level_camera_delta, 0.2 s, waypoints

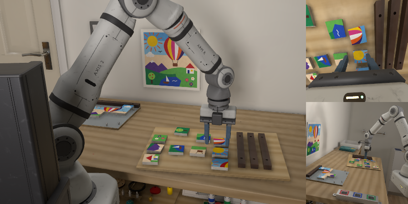R 193 510 997, -1 100 1, 96 1 -26, 55. Base. Camera 561, -1 34 94, 100 4 0

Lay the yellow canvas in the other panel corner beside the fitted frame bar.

R509502488500500499500 B500500500
